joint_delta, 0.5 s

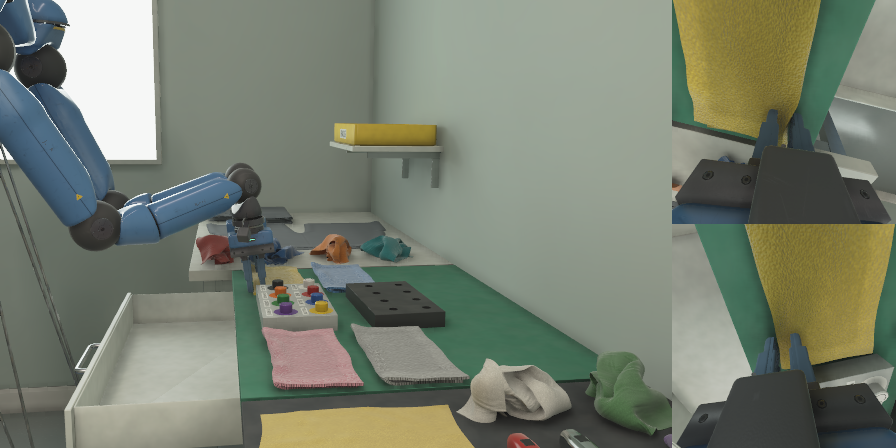R joints -23 24 84 -3 -102 -68, 559 -23 817, 11 0 -99, 99 0 11, 17. L joints -8 18 93 -1 -105 -83, 559 156 817, 11 0 -99, -99 0 -11, 17. Torso joints 628. Base. Camera 464 -1482 1181, 18 97 -15, 98 -18 1

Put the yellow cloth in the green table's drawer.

R502507486502503499490 L502509483501503499489 B500500500
